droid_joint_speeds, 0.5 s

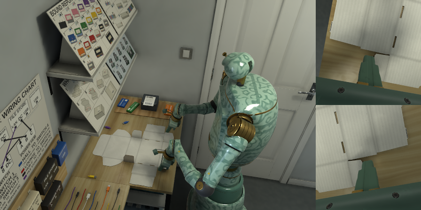R joints 9 19 -29 115 44 -112 73, 402 -176 56, 34 -2 -94, -4 -100 0, 0. L joints 32 34 -59 111 55 -102 90, 416 155 55, 33 0 -94, -4 -100 -1, 0. Torso joints 369. Base. Camera 362 1271 1375, 6 -79 -61, -99 -12 5

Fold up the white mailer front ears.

[-0.05, -0.09, -0.02, -0.14, 0.01, 0.62, -0.17, 1.00, -0.11, -0.13, 0.06, -0.14, -0.11, 0.65, -0.22, 1.00, 0.000, 0.000, 0.000, 0.000]
